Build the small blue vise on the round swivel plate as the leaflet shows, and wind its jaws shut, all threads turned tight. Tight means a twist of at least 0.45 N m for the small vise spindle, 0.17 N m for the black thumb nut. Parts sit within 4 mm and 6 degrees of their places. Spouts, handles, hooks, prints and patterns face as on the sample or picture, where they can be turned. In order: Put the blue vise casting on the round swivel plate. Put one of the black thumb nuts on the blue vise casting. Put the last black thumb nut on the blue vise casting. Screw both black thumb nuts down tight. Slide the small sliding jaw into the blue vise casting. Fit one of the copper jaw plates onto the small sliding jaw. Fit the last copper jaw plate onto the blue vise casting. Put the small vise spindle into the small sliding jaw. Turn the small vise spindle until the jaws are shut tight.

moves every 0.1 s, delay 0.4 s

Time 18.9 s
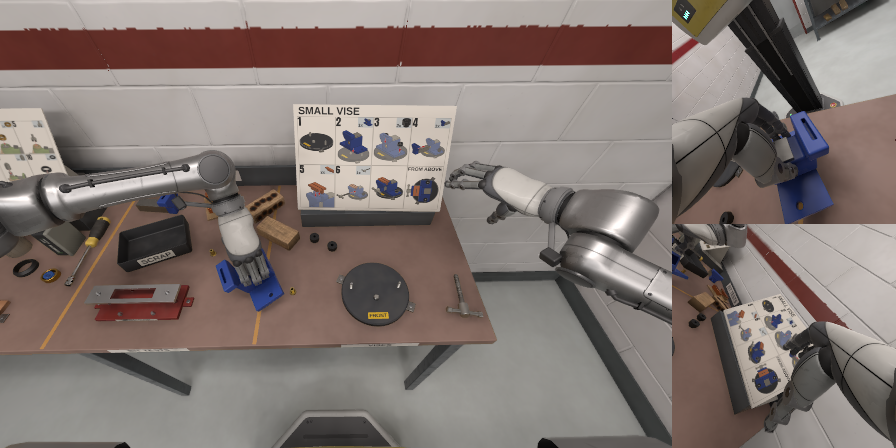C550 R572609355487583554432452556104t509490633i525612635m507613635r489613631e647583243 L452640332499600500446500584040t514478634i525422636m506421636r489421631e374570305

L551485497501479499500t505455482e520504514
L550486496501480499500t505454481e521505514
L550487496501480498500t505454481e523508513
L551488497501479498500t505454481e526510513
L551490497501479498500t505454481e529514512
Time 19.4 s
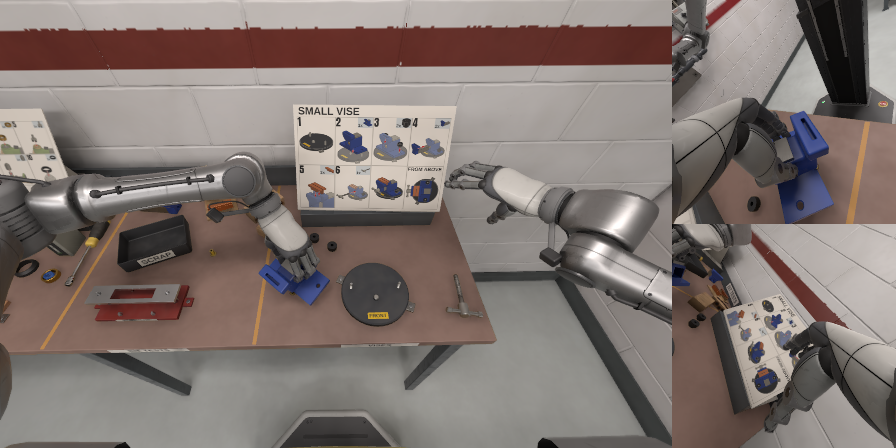C550 R572610355487583554432452556104t509490633i525612635m507613635r489613631e647583243 L477637331498600500419499558040t514478634i525422636m506421636r489421631e383574312

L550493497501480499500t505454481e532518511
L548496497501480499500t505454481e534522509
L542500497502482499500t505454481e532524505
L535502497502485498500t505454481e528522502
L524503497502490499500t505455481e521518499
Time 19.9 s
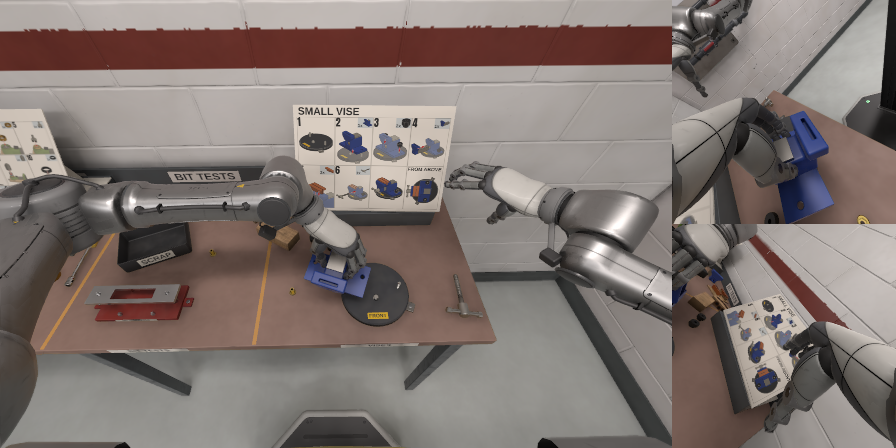C550 R572610355487583554432452556104t509490633i525612635m507613635r489613631e647583243 L503635330499600499403499526040t514478634i525422636m506421636r489421631e397581318

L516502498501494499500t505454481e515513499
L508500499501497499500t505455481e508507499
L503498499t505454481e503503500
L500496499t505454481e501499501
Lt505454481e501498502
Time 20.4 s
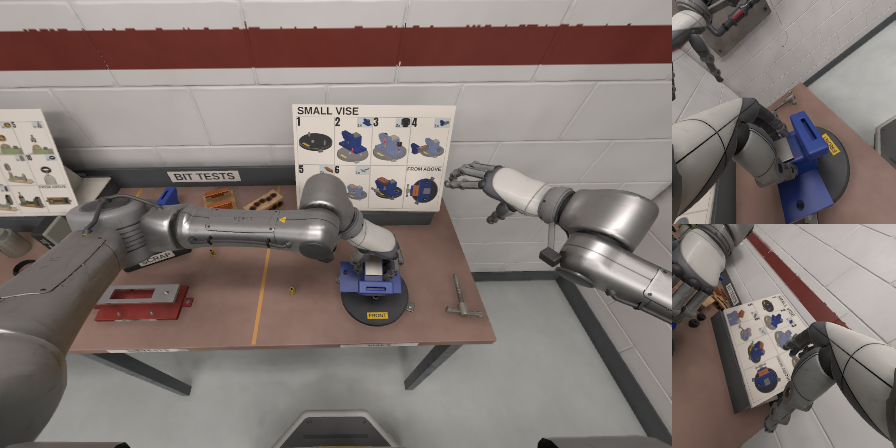C550 R571610355486583554432452556104t509490633i525612635m507613635r489613631e646583243 L520640328499600499400499500040t514478634i525422636m506421636r489421631e409592318

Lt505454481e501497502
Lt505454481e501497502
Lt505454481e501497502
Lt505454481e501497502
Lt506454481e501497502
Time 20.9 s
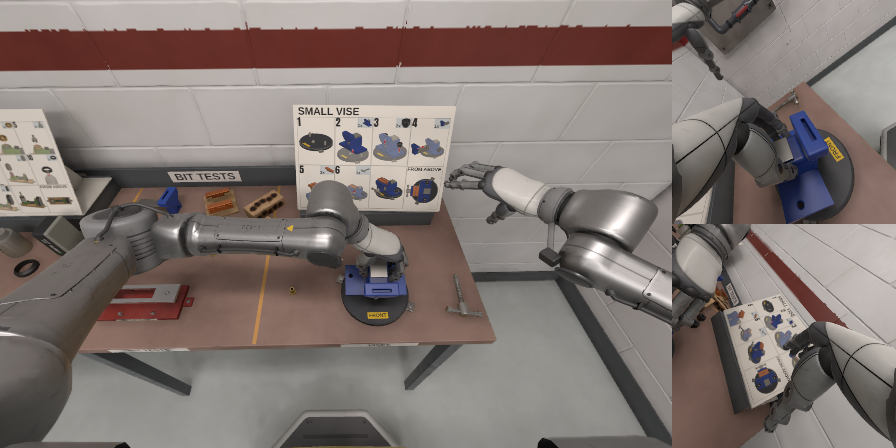C550 R572610356486583554432452556104t509490633i525612635m507613635r489613631e647583243 L522641329500600499400500499040t514478634i525423635m506422635r489421631e410594318

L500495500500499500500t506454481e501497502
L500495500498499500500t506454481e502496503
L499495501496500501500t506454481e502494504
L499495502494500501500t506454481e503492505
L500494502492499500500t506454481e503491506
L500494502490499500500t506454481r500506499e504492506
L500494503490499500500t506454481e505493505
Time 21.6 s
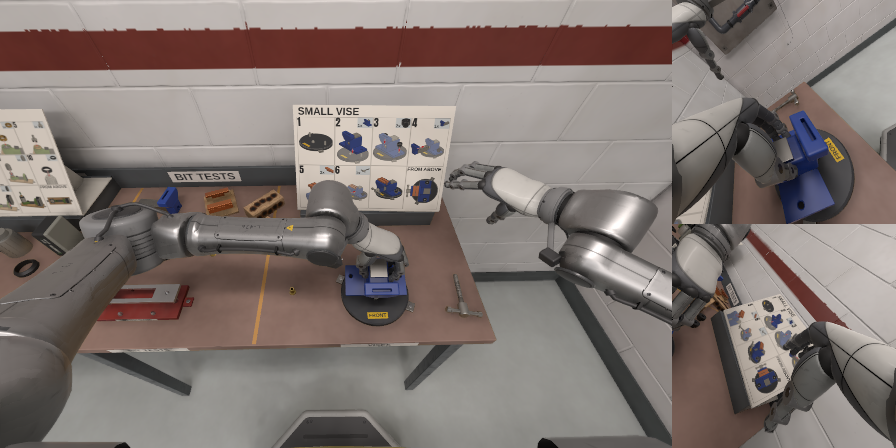C550 R572610356486583554432452556104t509490633i525612635m507613635r489613631e647583243 L522641329500600497400500498040t514478634i525423635m506422635r489421631e410593318

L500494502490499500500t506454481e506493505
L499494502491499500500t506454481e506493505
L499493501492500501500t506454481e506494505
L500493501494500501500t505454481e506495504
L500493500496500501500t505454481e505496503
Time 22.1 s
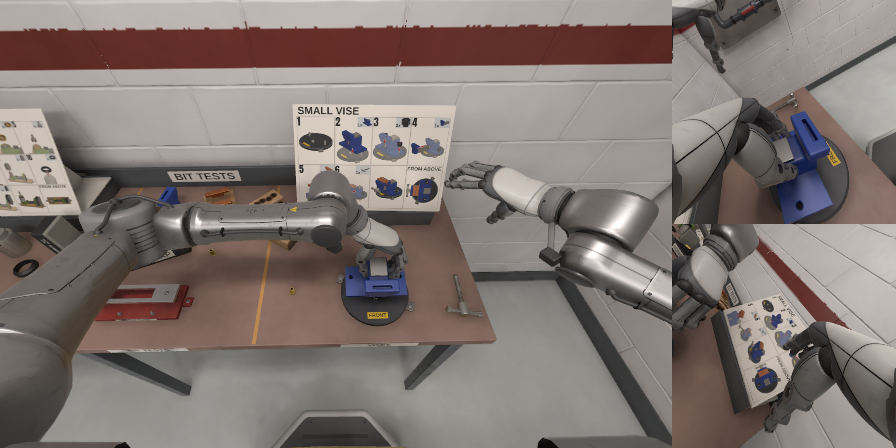C550 R572610355486583554432452556104t509490633i525612635m507613635r489613631e647583243 L522641330501598481400500497040t514479634i525423635m506422635r489421631e411591320

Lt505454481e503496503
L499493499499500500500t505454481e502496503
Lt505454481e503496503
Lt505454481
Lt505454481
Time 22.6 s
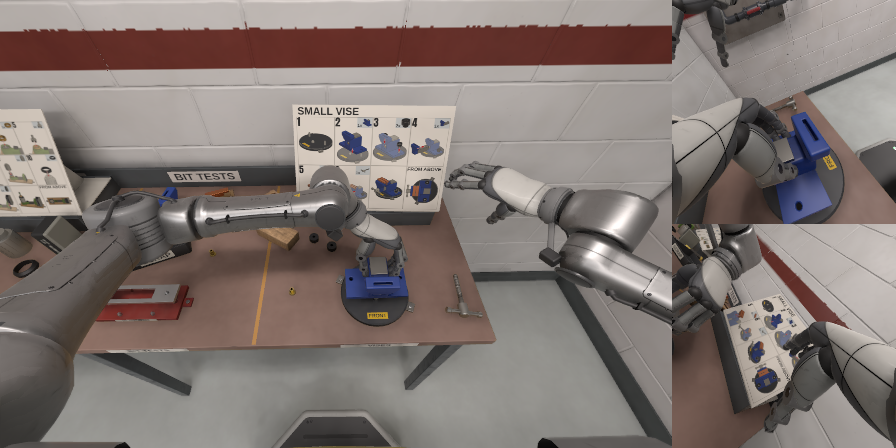C550 R571610355486583554432452556104t509490633i525612635m507613635r489613631e647583243 L522641330501596471400500497040t514479634i525423635m506422635r489422631e412590320

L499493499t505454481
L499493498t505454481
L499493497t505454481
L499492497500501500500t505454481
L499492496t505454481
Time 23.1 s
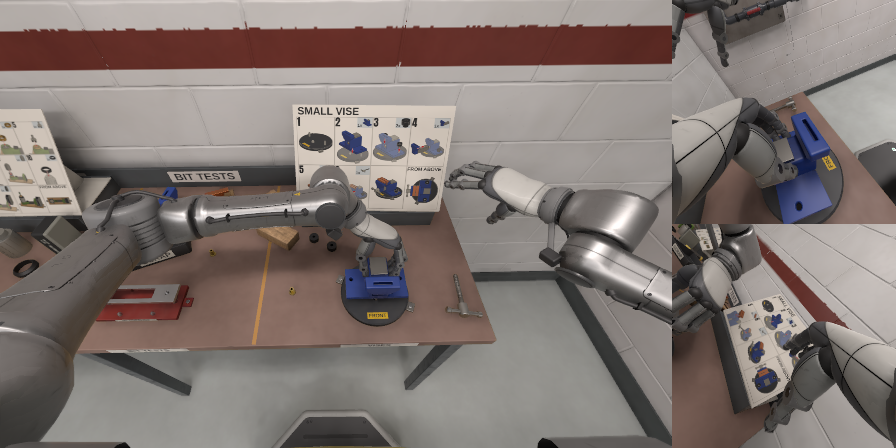C550 R571610355486583554432452556104t509490633i525612635m507613635r489613631e647583243 L522641330501595470400500497040t514479634i525423635m506422635r489422631e412590320

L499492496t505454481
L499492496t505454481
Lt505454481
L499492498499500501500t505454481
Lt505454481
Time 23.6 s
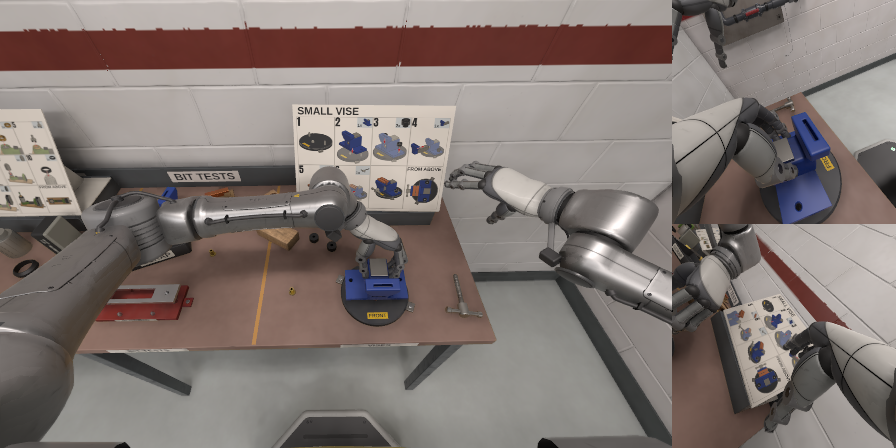C550 R571610355486583554432452556104t509490633i525612635m507613635r489613631e647583243 L522641328501596471400500498040t514478634i525422635m506422635r488422631e412590320

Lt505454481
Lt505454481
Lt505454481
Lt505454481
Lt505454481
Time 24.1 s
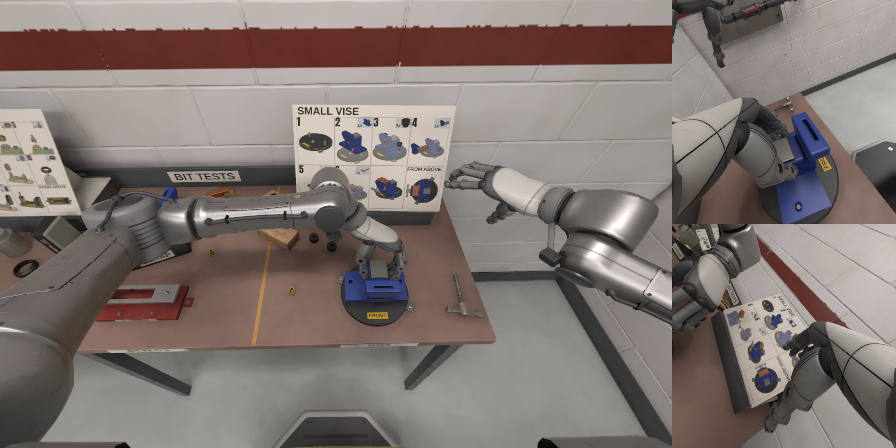C550 R571610355486583554432452556104t509490633i525612635m507613635r489613631e647583243 L522641328500595470400499498040t514478634i525422635m506422635r488421631e412590320

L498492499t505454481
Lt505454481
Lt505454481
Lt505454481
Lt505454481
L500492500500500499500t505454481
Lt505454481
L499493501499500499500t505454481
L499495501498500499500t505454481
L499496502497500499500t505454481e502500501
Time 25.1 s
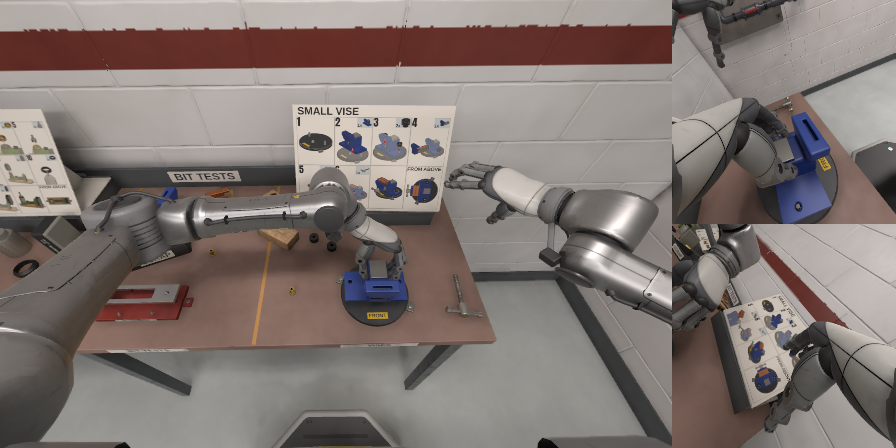C550 R571610355486583554432452556104t509490633i525612635m507613635r489613631e647583243 L522641328500595470400499498040t514478634i525422635m506422635r488421631e412590320

L499496501497499499500t505454481e503500501
L499496502497499499500t505454481e503499501
L499497502496500500500t505454481e505499502
L499498502496500500500t505454481e506499502
L499498502496500500500t505454481e506499502
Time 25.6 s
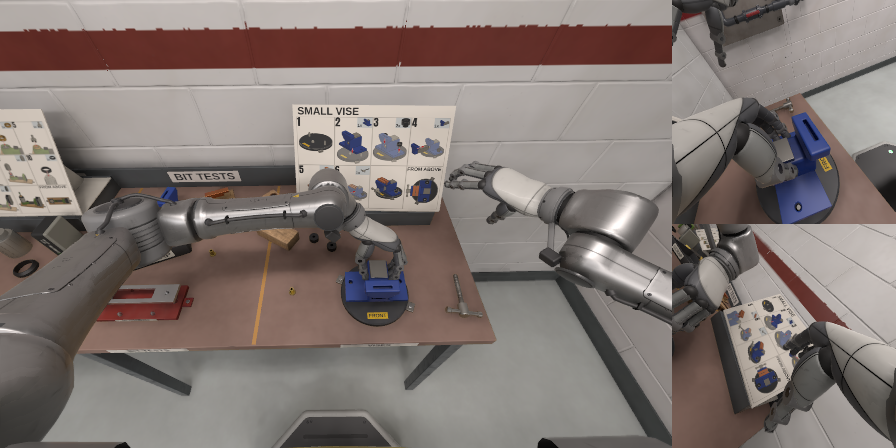C550 R571609355486583554432452556104t509490633i525612635m507613635r489613631e647583243 L522641328502594467400501498040t514478634i525422635m506422635r488421631e412591319

L499498502497500500500t505454481e505499502
L499499501t505454481e504500502
L499499500t505454481e503500501
L499498500t505454481e503500501
L499497500t505454481e503499501
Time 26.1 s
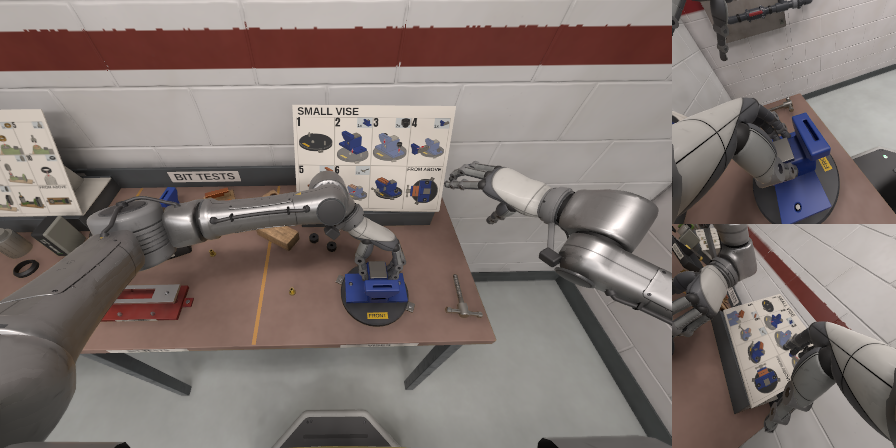C550 R571610355486583554432452556104t509490633i525612635m507613635r489613631e646583243 L522644329503592461400502497040t514478634i525422635m506422635r488421631e413593319

L499497499t505454481e503499501
L499498499t505454481e502499501
Lt505454481e502499501
Lt505454481
Lt505454481
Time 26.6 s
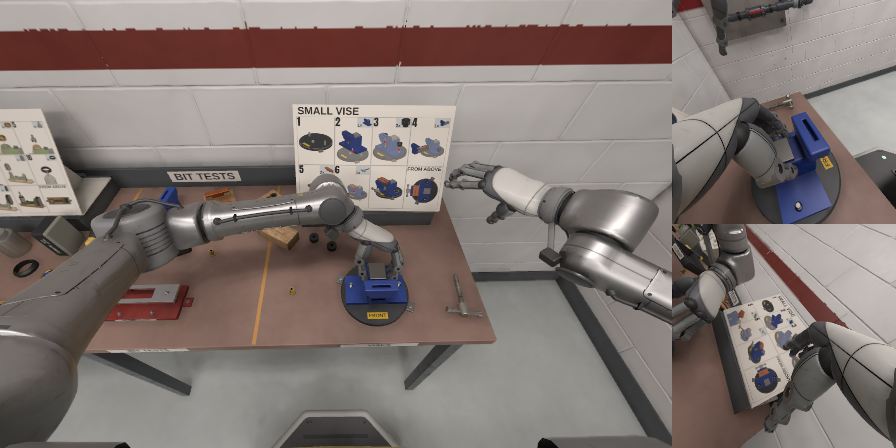C550 R571610355486583554432452556104t509490633i525612635m507613635r489613631e647583243 L522646330503592461400502497040t514479634i525423635m506422635r488421631e414594319

Lt505454481
L499503498t502475494i499514497m500507498r500503499
Lt500501500i500501500m500501500r500501500
Li500499500m500499500r500499500
L498501499m500499500r500499500
L498500499t500499500i500499500m500499500r500498500
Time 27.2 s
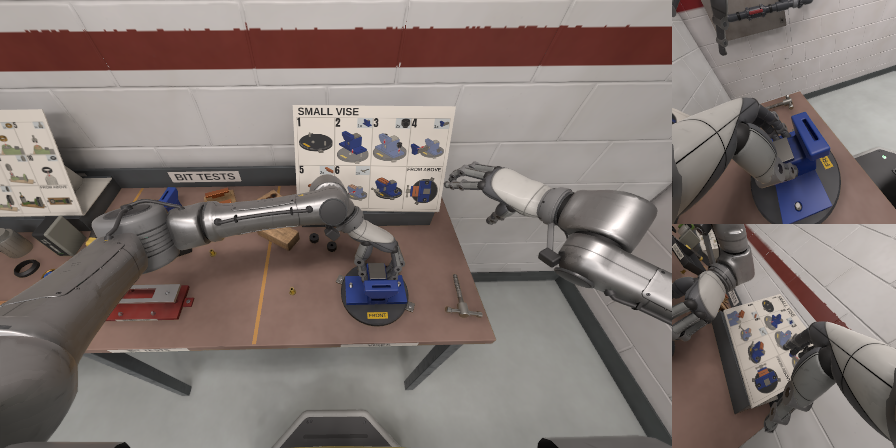C550 R572610356486583554432452556104t509490633i525612635m507613635r489613631e647583244 L522647330503592461400502497041t514479634i525423635m506422635r489422631e414594319

Li500499500m500498500r500498500e500497502
Lt500503499i500495500m500495500r500495500
L499498499t499507499i499491500m500492500r500492500
Lt499508500i499489500m500490500r500490500
L499497499t499507500i500490500m500490500r500489500
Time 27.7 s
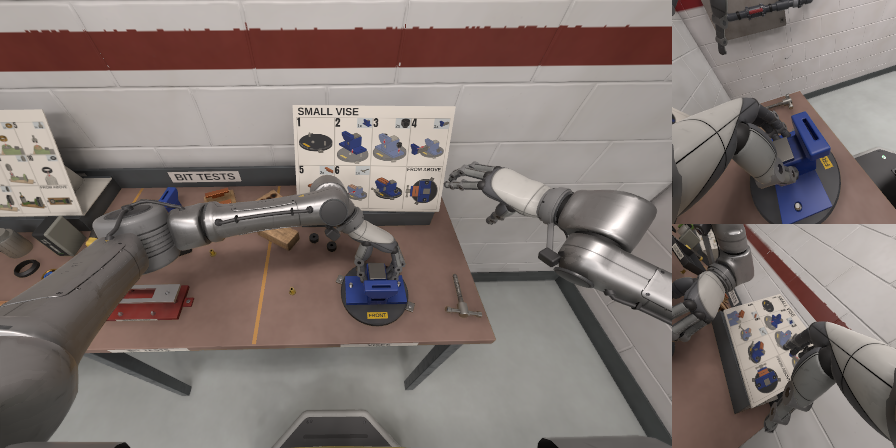C550 R572610356486583554432452556104t509490633i525612635m507613635r489613631e647583244 L522647330503592461400502497045t513482634i525420636m506420635r489419631e414594319

L499497498t499507500i500490500m500490500r500489500
L499496499t499508500i500490500m500490500r500489500
L499493499t499508500i500491500m500491500r500491500
L499488499i500496500m500495500r500496500
L499481499i500500499m500499500
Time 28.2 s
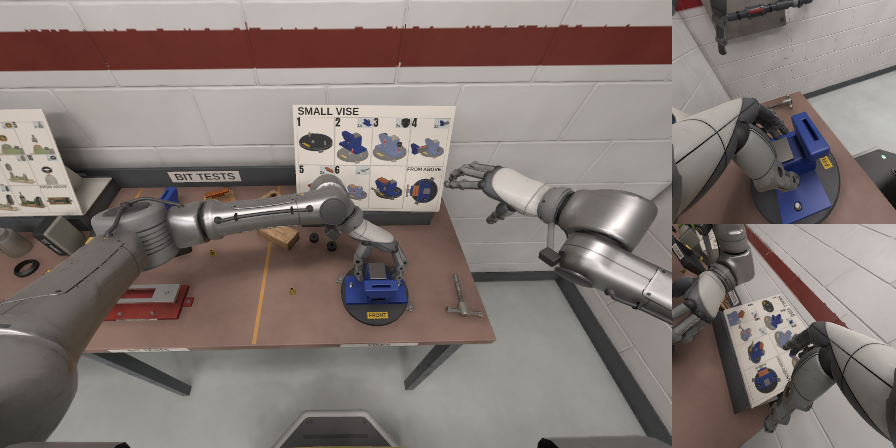C550 R572610356486583554432452556104t509490633i525612635m507613635r489613631e647583244 L522646330502592461400502497069t512491634i525406636m506406636r488404631e414593320

L499473499i500502500m500501500r500502500
L499469499i500501500m500502500
L499469499
L499474499
L499481499
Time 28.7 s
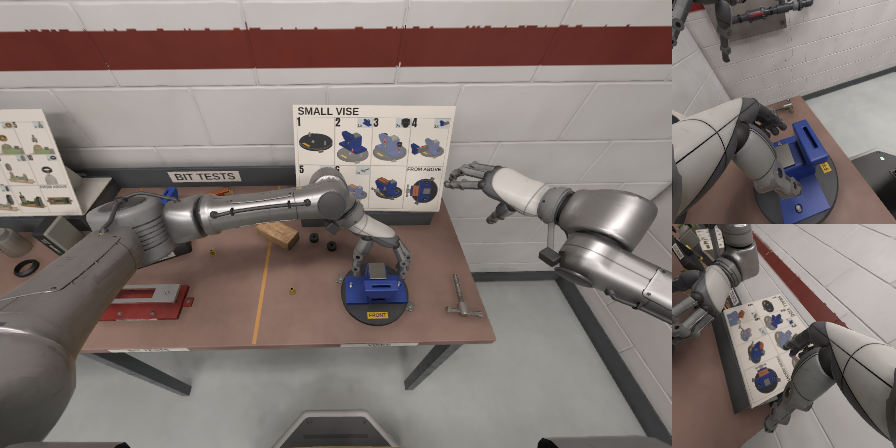C550 R572610356486583554432452556104t509490633i525612635m507613635r489613631e647583244 L522639330502592461400501497084t511499634i525399635m506398636r488397631e413589321

L499489499
L499495499
hold
hold
hold
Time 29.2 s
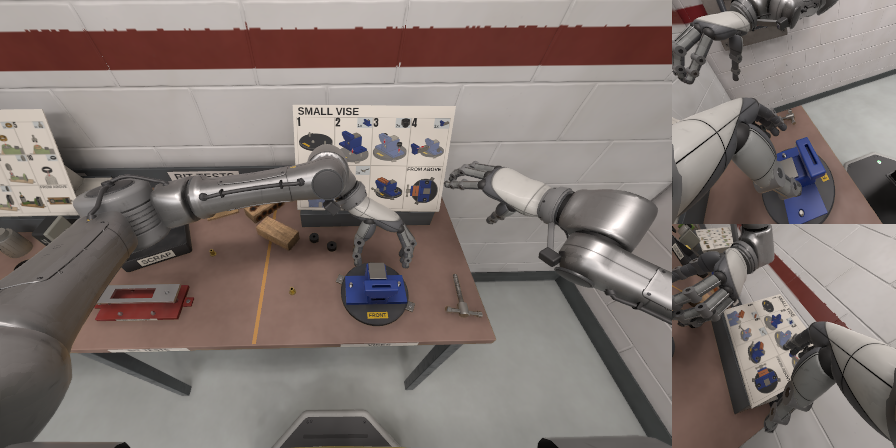C550 R572610356486583554432452556104t509490633i525612635m507613635r489613631e647583244 L522628330503592461400502497084t510499634i525399636m506399636r488398631e412584323

hold
hold
L499500499
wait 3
Rm500499500
Ri497500500m499484499r500491501
Ri494500500m498457486r499460495
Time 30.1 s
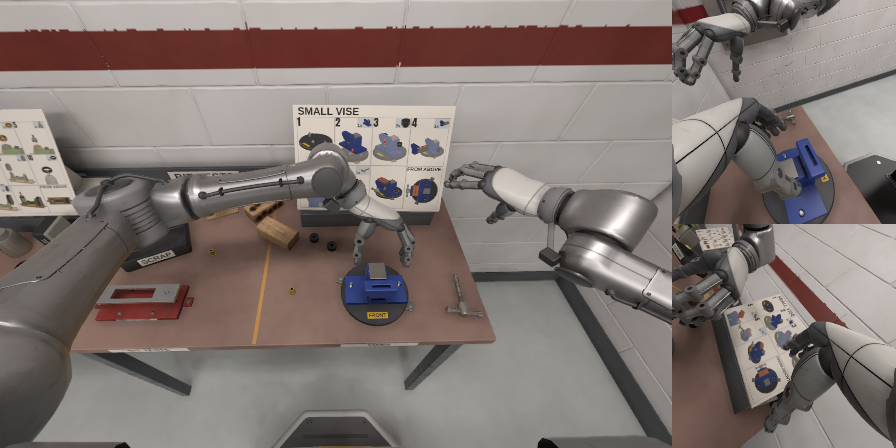C550 R572610356486583554432452556104t509490633i525612635m507613635r489613631e647583244 L522628330502592461400502497084t510499634i525399636m506399636r488398631e412584323

Ri493500500m500442462r500434467
Ri495500499m501455450r500445446
Rm502480462r502474452
Rr501496473
Rm500499495
Rr500501496
R497500499500501500500t501505501i499499500m500500499 L497498500
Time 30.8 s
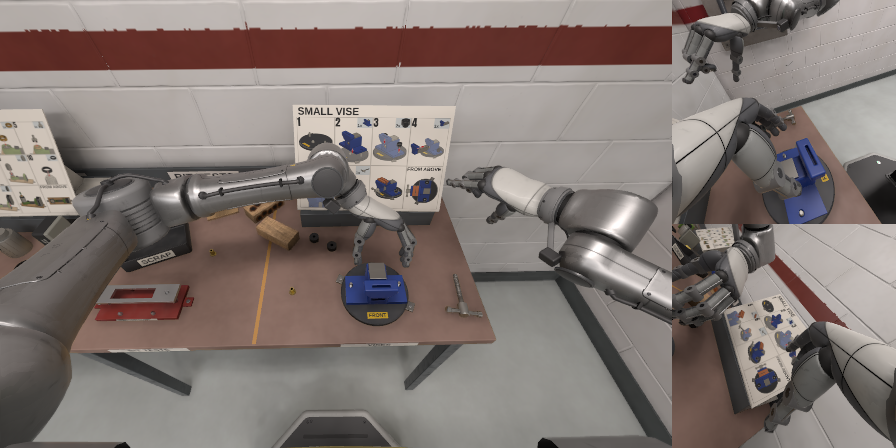C550 R572610356486583554432452556073t509490633i517610635m506549591r488544588e647583244 L522628330502592461400502497084t510499634i525399636m506399636r488398631e412584323

R494501500499502501500t501509501i499496500r500500499 L494498500502499500500
R488503501498504504500t502511500i500494499 L486497501504497500500
R481506502497506506500t502510500i500495499 L477495503506495501500
R474511502496508508500t502509500 L467493506508493501500
R467515504495511510500t502510500i500495499 L458491507511491501500
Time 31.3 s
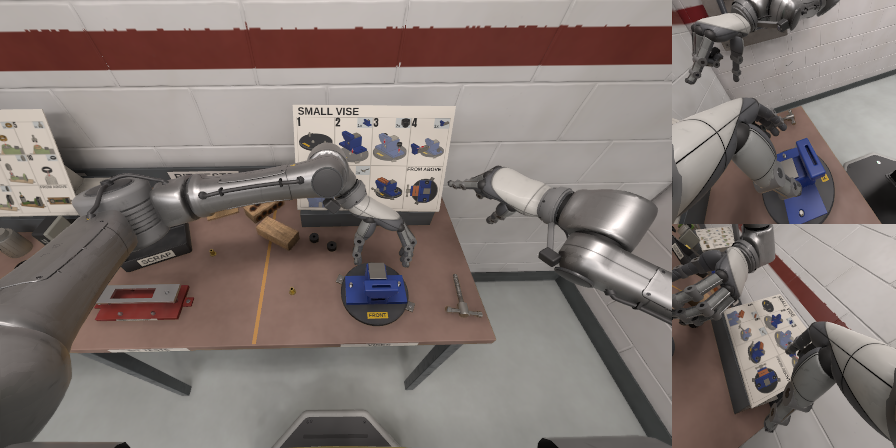C550 R571610356487583554433452557069t509491633i517607636m506547581r489544572e646584244 L522628330502592461400501497084t510499634i525399636m506399636r488398631e412584323

R463517505494513512500t502511500i500493499 L452490508513490501500
R460518505494514512500t502510500i500491500 L449490509514489501500
R460518505493514512500t501503500 L447490509513489501500
R459518505493514512500t500502500i500494500 L447490509513489500500
R459518506493514512500t500502500i500495500 L447490510514488499500
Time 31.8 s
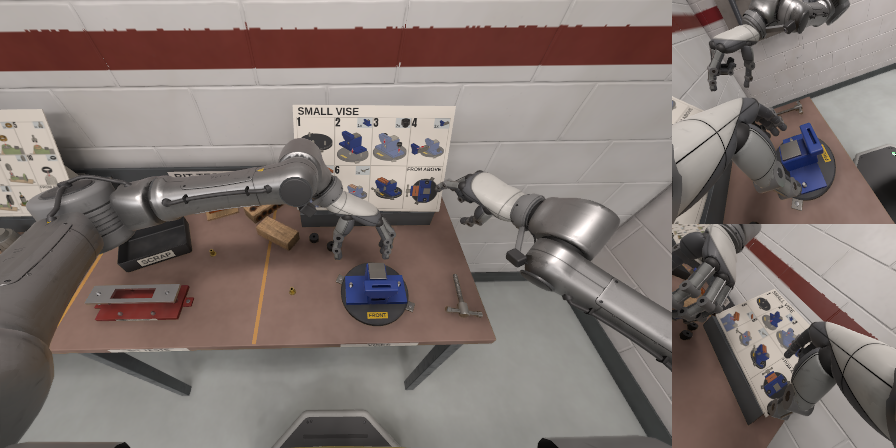C550 R559616358482585550449448569046t512510634i516595636m506547580r489543571e631611249 L506625334505597475401501485084t510499634i525399636m506399636r488398631e392580316

R459519506493514512500t500501500 L447491510514488499500
R460518506492514512500t500501500 L448491509513488498500
R460518505492514511500t500501500i500496500 L448491509513489498500
R461519505491514511500t500509499i501489499m500500497r500501497 L448491510514489497500
R460519505491514511500t500501500i500501500m501500500r500501500e448511507 L448491510514488497500
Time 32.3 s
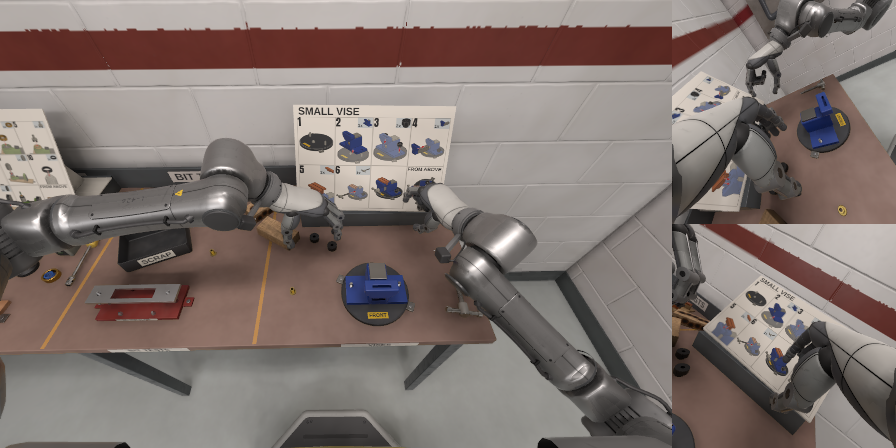C550 R539625361475586545480450584033t513517634i516585635m506547580r489543571e599636254 L480620341508600501406508466084t510499634i525399636m506399636r488398631e368577298

R461518506491514510500i500504500m500500501r500500501e463504513 L448491510513488496500
R461518506491514510500i499506500e472500517 L449492511513488495500
R462519506491514510500e474497519 L450492511513489495500
R462519505490514510500t500499500e476496521 L451493510513489495500
R462518505490513510500e477494523 L456493509512491495500
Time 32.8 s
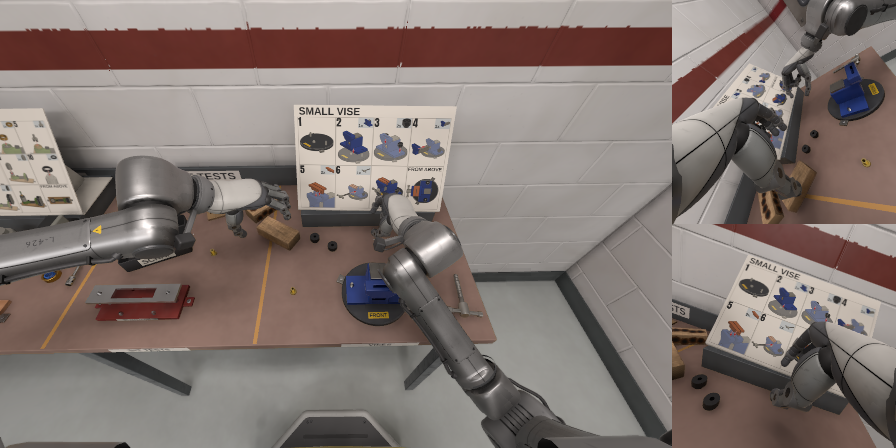C550 R518635364467586538511463592027t514521634i517580635m507547579r489544570e571645257 L454615347511596527416523451084t510499634i525399636m506399636r488398631e352573272

R462517505490513510500e478492525 L463495508510492495500
R467516505491512509500e481491524 L473496506508494497500
R473513504492510507500e484492521 L482498504505496498500
R481510503494507505500e489493517 L491499502503497499500
R487505502496505504500e494494513 L497499501
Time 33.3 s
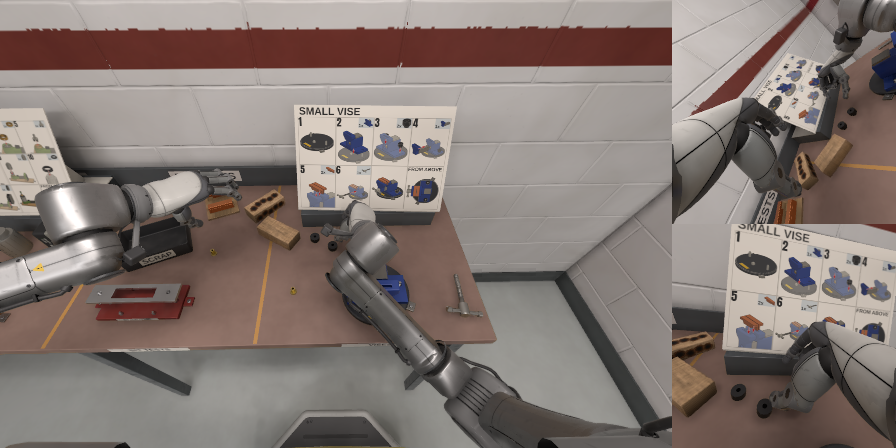C550 R498645368460586532539484591031t513518634i516584635m506547580r489544572e558642267 L429610354513587548428542444084t510499634i525399636m506399636r488398631e346573250

R493502500e498496509
R498500499499501501500
hold
hold
hold
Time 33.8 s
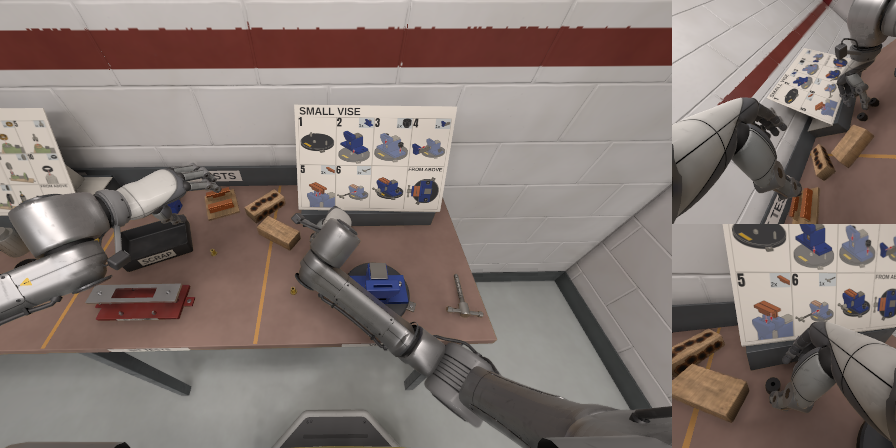C550 R486651370456585529553499585031t513518634i516584635m506547580r489544572e554639275 L422610356513583554433548443084t510499634i525399636m506399636r488398631e346577245

R502499500
L503499499
hold
R502499499
hold
hold
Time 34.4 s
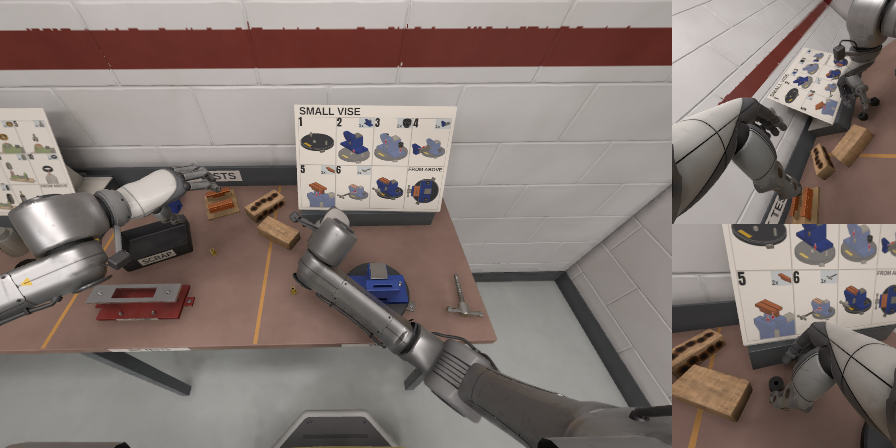C550 R485651370456585529553499585031t513518634i516584635m506547580r489544572e554639275 L422610356513583555433548443084t510499634i525399636m506399636r488398631e346577245

R500502500t500501500i500499500e503498504
R499506500t501505500i500496500e507497507
R498511501i500495500e510496509 L502499499
R497515501i500495500e512495511
R497517502t500499500i500499500e513493513
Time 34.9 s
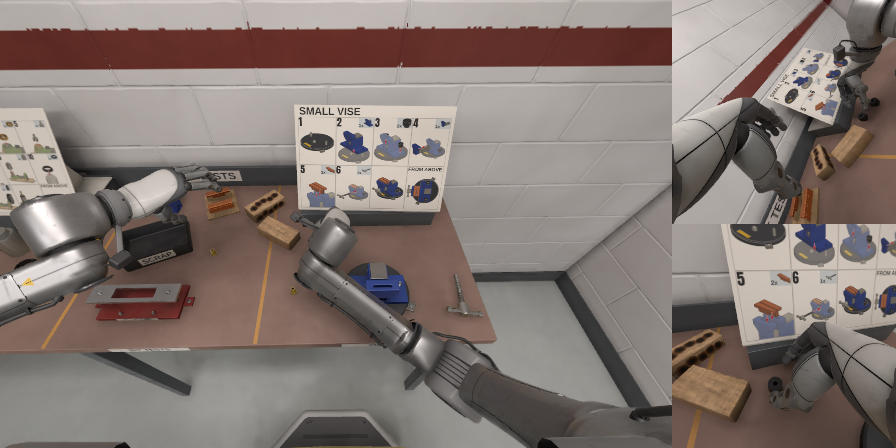C550 R486652370456585529553499585031t513518634i516584635m506547580r489544572e554639275 L423610356513583555433548443084t510499634i525399636m506399636r488398631e346577245

R497514502t500509498i501490498m500500499r500500498e512493514
R499510501t500500501i500499500m501500500r500500499e509493512
R501508501500500500500t500501500i500499500m501500500e507495508
R499499501t501511498i501490498m500500498r500500499
Rt502525493i503476493m499500496r500500497
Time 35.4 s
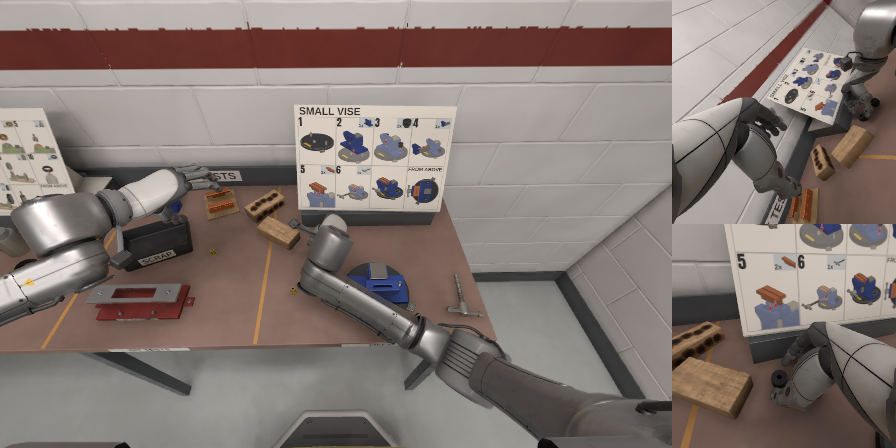C550 R483659371455585529553499585023t514524634i517577635m506547580r489544571e560636281 L423610356513583555433548443084t510499634i525399636m506399636r488398631e346578246

R500499500t503529490i504472490
R501499500t502524491m500500497r500500497
Rt502523492i503479492m500500497r500500497
Rt497486503i497511502m500499504r500500504
Rt497482504i497512502m500499504
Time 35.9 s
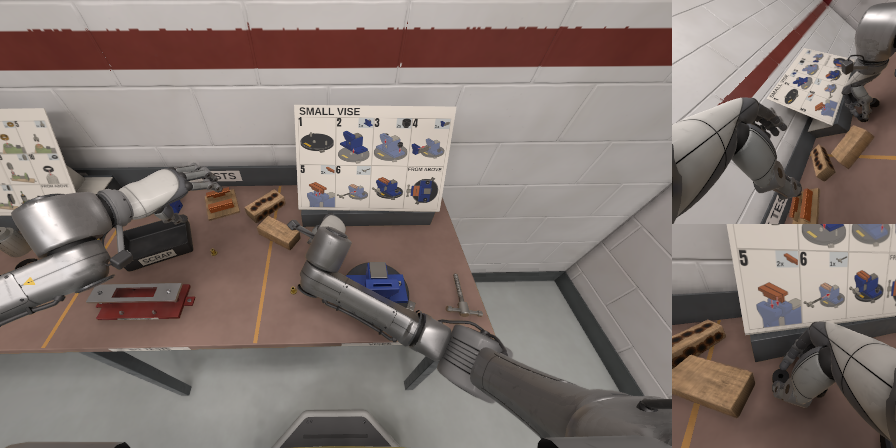C550 R483659371456585529553499585007t516534632i518567633m507547576r489544568e560636282 L423610356513583555433548443084t510499634i525399636m506399636r488398631e346578246

Rt496480504i496514502m500500505
Rt499493501i499505501
Rt500502500i500498500
Rt501505499
hold
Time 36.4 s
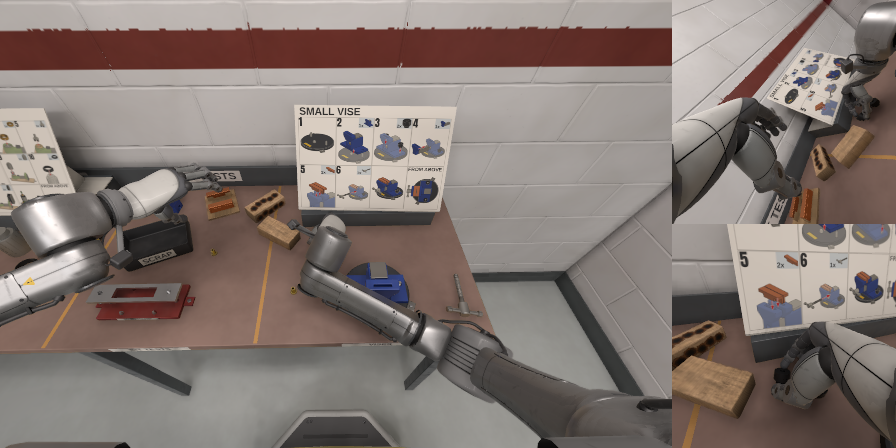C550 R483659371456585529553499585024t514522635i516579636m507546579r489543571e560636282 L423610356513583555433548443084t510499634i525399636m506399636r488398631e346578246

hold
R502497499t499497500i500503500e504497504
R504493499e508495508
R506487498e512492512
R508484497e511494510
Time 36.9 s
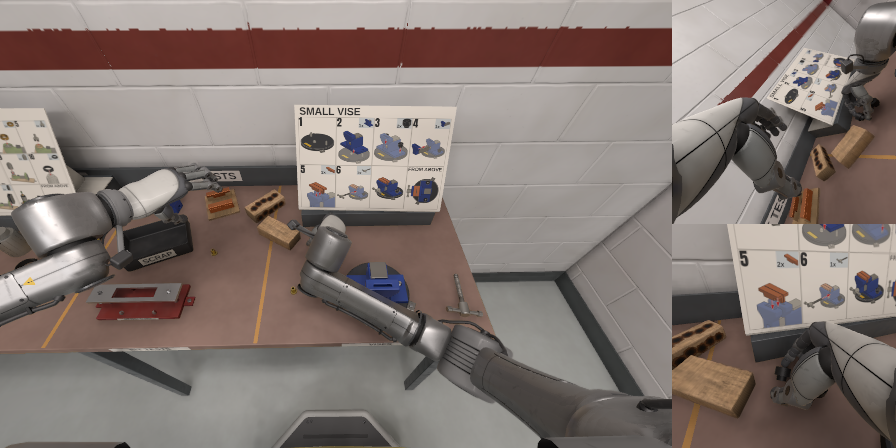C550 R483659371455585529553499585021t514524634i516578636m507546580r489544571e560636282 L423610356513583555433548443084t510499634i525399636m506399636r488398631e346578246

R506485496e506496506
R504488497
R502493497
R501497498
hold
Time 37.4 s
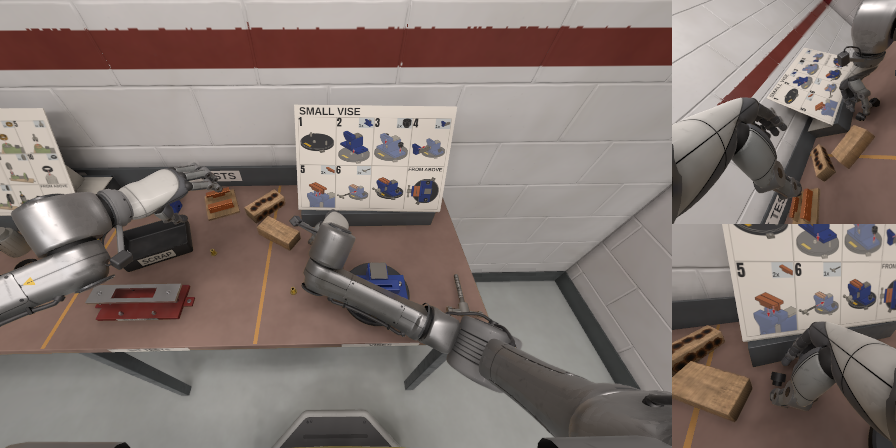C550 R485653370455585529553499585026t514521634i516581636m507547580r489544571e565634285 L423610356513583554433547443084t510499634i525399636m506399636r488398631e346577245

hold
R499499500500503500500
R497499500500507500500
R494499501500512500500
R493499503500516500500
R491499503500519500500
